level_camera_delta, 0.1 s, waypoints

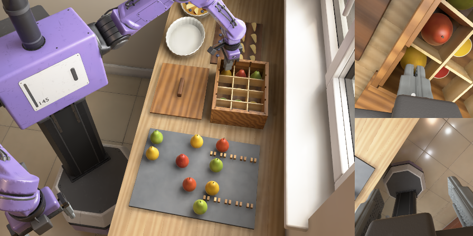R -302 806 245, 0 100 0, -80 0 -60, 94. L 203 1115 1011, 1 100 1, 25 1 -97, 3. Base. Camera 1205, -1 83 56, 100 1 0

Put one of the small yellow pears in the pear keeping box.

R500500500 L500501500500500500520 B500500500
